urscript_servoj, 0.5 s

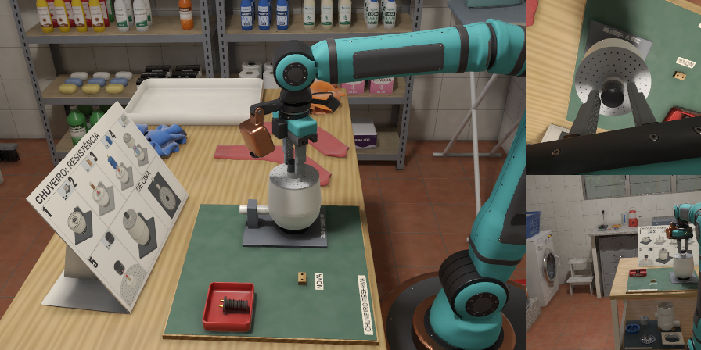R joints 0 -14 109 0 86 -27, 509 -1 188, 0 0 -100, -45 89 0, 37. Camera 564 1036 805, 1 -85 -53, -100 1 -3
servoj([0.0008, -0.2515, 1.8940, -0.0041, 1.4969, -0.4637])
rq_move(169)

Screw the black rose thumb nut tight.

servoj([0.0020, -0.2514, 1.8941, -0.0012, 1.4970, -1.7472])
